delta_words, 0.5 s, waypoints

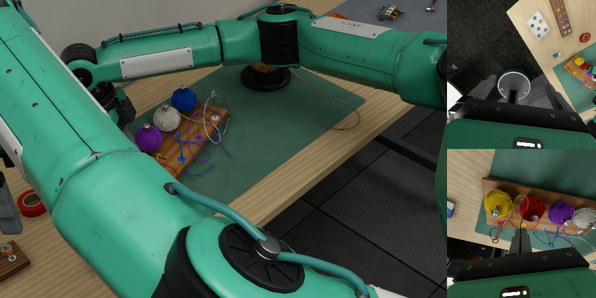R -223 862 989, 33 95 -3, 10 0 99, 1. L -247 505 535, 0 100 0, 1 0 100, 110. Camera 1763, -4 66 75, 100 5 0

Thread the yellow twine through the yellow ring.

R right 33 down 4 away 3 tipaway 2 cw 13 tipleft 9 open 2 L right 0
